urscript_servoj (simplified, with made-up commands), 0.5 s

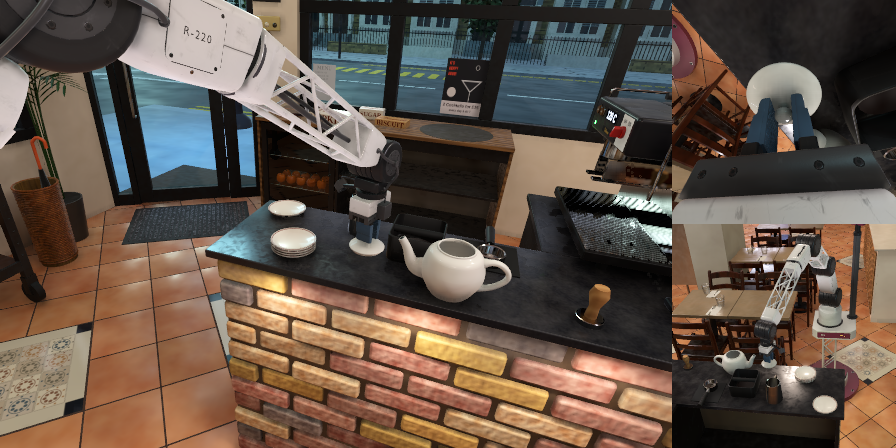R joints 18 26 15 79 0 59 -91, 940 -300 102, 0 0 -100, 95 -30 0, 19. Camera 143 -482 543, 84 28 -46, 33 -94 4
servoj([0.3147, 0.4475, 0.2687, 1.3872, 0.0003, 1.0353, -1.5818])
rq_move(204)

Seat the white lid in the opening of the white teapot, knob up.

servoj([0.3833, 0.4577, 0.2133, 1.3025, 0.0011, 1.1694, -1.8022])
rq_move(254)
